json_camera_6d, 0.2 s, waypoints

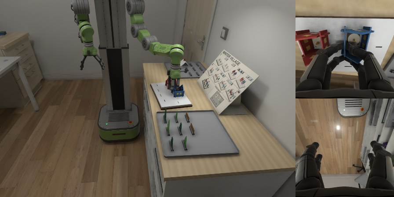R -392 -224 1218, -3 82 57, 99 -4 11, 126, tips 18 -74 147, 18 74 147, -18 74 147, -18 -74 147. L 172 -72 1174, -1 81 58, 20 57 -80, 0, tips 19 6 145, 18 -7 146, -18 -4 146, -18 5 145. Base. Camera 1524, 3 -82 -57
{"right": {"position": [-0.392, -0.224, 1.218], "rotation": [-0.109, -0.569, 0.815, 0.994, -0.040, 0.105], "gripper": 0.126, "thumb": [0.018, -0.074, 0.147], "index": [0.018, 0.074, 0.147], "middle": [-0.018, 0.074, 0.147], "ring": [-0.018, -0.074, 0.147]}, "left": {"position": [0.172, -0.072, 1.174], "rotation": [0.980, -0.108, 0.166, 0.198, 0.571, -0.797], "gripper": 0.000, "thumb": [0.019, 0.006, 0.145], "index": [0.018, -0.007, 0.146], "middle": [-0.018, -0.004, 0.146], "ring": [-0.018, 0.005, 0.145]}, "base": [0.000, 0.000, 0.000]}

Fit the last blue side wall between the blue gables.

{"right": {"position": [-0.392, -0.224, 1.218], "rotation": [-0.109, -0.568, 0.816, 0.994, -0.040, 0.105], "gripper": 0.126, "thumb": [0.018, -0.074, 0.147], "index": [0.018, 0.074, 0.147], "middle": [-0.018, 0.074, 0.147], "ring": [-0.018, -0.074, 0.147]}, "left": {"position": [0.172, -0.071, 1.175], "rotation": [0.980, -0.107, 0.166, 0.198, 0.570, -0.798], "gripper": 0.000, "thumb": [0.019, -0.017, 0.131], "index": [0.018, 0.026, 0.124], "middle": [-0.018, 0.029, 0.123], "ring": [-0.018, -0.027, 0.123]}, "base": [0.000, 0.000, 0.000]}
